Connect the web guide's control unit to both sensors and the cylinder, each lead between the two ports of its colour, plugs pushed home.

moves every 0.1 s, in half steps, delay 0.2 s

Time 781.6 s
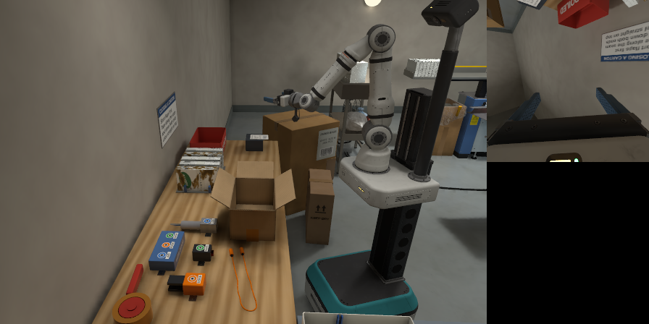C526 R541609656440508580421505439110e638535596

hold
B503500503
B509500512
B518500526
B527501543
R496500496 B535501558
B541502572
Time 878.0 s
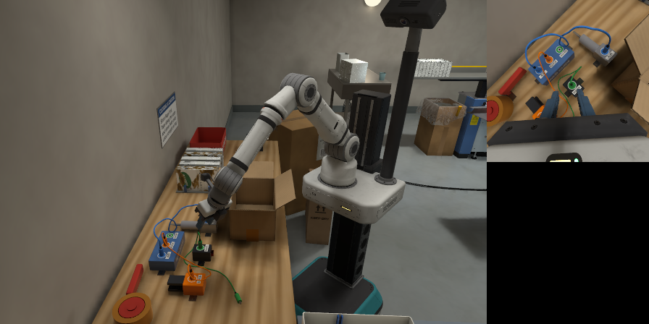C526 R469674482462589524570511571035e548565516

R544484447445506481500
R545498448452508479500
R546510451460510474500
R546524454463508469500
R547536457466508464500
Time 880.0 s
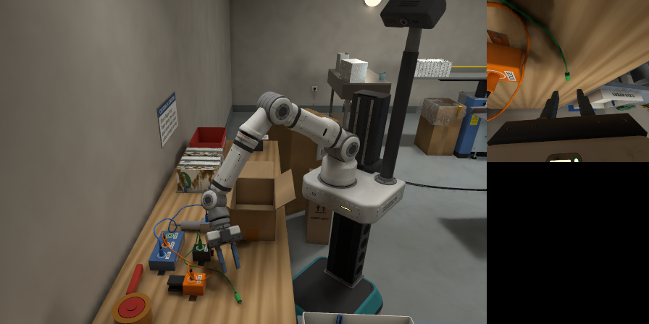C526 R493697451526570434593500537035e529583520

R509514482500500500491
R518530461
R521542452497500501500
R518544457
R512542470
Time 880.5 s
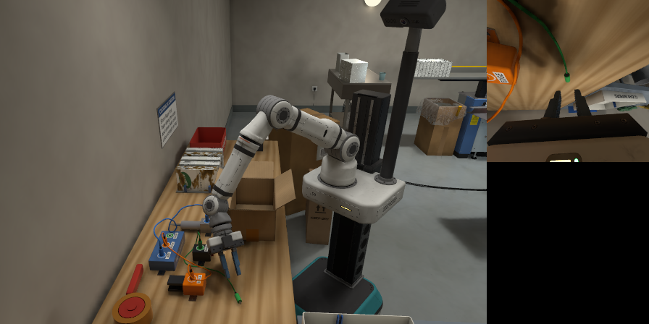C526 R495701446527570434593500537026e529586517

R507540481
R505536489
R503530492
R502518497
R501506498
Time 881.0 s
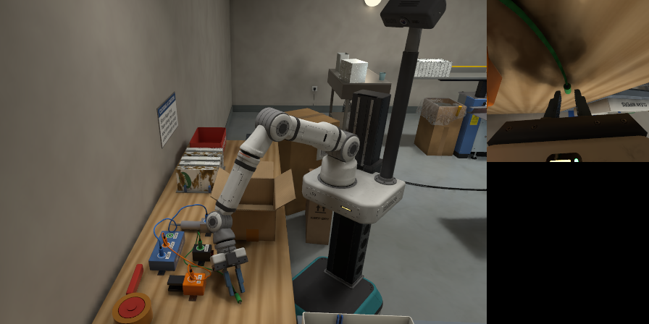C526 R498712440526569433593500537026e528595511

hold
R502500501500500500474
hold
hold
hold
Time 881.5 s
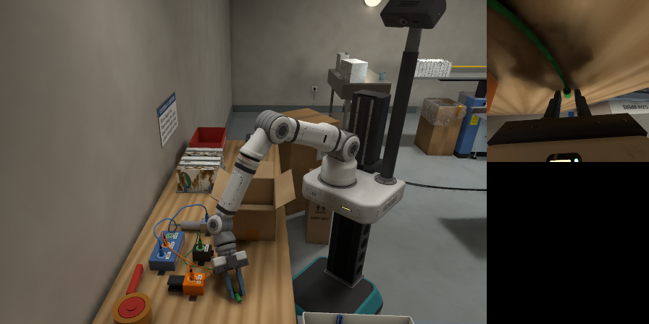C526 R498714440526569433593500537022e527596510

hold
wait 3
R500474500
R502446501502500501500
R507426504509496513500
R513418509516492522500
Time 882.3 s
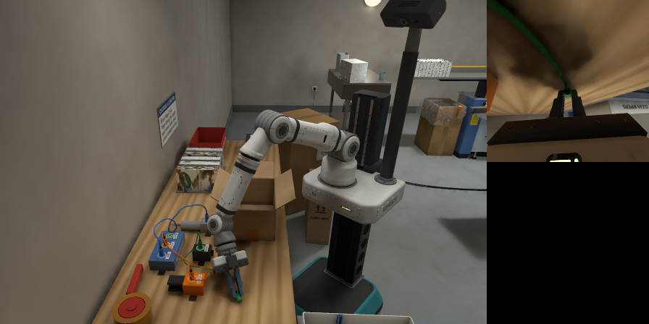C526 R498712440526569433593500537013e528595510

R507408519522488533500
R494402534524486540500
R476404549525484542500
R460410558523484541500
R446418565524486540500
